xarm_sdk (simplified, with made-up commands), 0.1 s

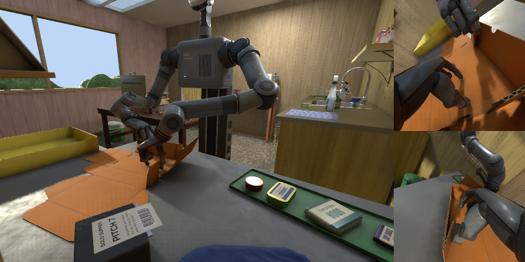R 423 -79 55, 1 31 -95, 0 95 31, 26, tips 17 17 107, 27 76 109, 6 44 75, -13 41 67. L 510 35 19, 0 0 -100, -24 97 0, 35, tips 18 -9 124, 26 -76 125, 6 -44 69, -13 -40 61. Base. Camera 964 526 339, -82 -51 -27, -53 85 1
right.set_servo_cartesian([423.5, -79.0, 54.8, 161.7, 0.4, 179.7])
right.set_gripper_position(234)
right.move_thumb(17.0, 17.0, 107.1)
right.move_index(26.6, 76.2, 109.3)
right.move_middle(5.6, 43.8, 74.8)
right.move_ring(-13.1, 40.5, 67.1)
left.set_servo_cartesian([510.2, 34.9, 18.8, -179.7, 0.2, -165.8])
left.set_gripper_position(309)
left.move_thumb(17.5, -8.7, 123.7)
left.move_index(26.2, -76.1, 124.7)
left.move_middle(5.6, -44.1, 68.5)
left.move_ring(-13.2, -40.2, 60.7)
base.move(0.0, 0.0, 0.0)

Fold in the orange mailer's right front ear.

right.set_servo_cartesian([433.2, -80.8, 67.6, 162.7, -0.1, 180.2])
right.move_thumb(17.2, 16.8, 107.6)
right.move_index(26.6, 75.9, 108.5)
right.move_middle(5.6, 44.0, 75.1)
right.move_ring(-13.1, 40.0, 66.8)
left.set_servo_cartesian([508.9, 38.1, 2.4, -179.5, -0.2, -166.0])
left.set_gripper_position(336)
left.move_thumb(16.6, -8.7, 123.7)
left.move_index(27.2, -84.1, 124.7)
left.move_middle(5.6, -44.1, 66.4)
left.move_ring(-13.2, -41.3, 57.7)
